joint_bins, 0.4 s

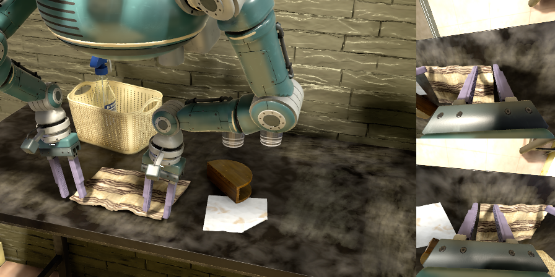R joints 29 12 -112 99 22 -67 85, 62 15 32, -4 17 -98, -40 90 17, 36. L joints -63 -5 14 114 27 -53 -4, -20 203 32, 6 -18 -98, -40 90 -19, 36. Torso joints 682. Camera -572 -690 682, 67 59 -45, 67 -74 1

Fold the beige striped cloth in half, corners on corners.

135 133 130 155 131 109 133 114 118 105 147 155 133 106 106 114 127
